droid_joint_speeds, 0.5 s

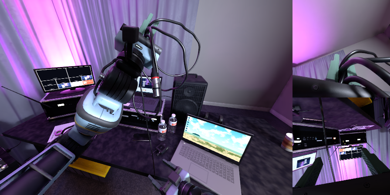R joints 17 8 -31 118 -143 47 148, 423 38 197, 55 79 -29, -83 54 -10, 85. L joints 81 19 -36 122 -21 -48 12, 487 92 760, 66 -25 71, 23 -83 -50, 11. Torso joints 491. Head 14 26. Camera 137 21 696, 87 22 -44, 25 -97 0

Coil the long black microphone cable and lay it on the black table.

[0.32, -0.49, 0.06, -0.52, -0.57, 0.15, 0.18, 0.66, 0.01, 0.00, 0.00, 0.00, 0.00, -0.01, 0.00, 1.00, -0.001, 0.00, 0.00]
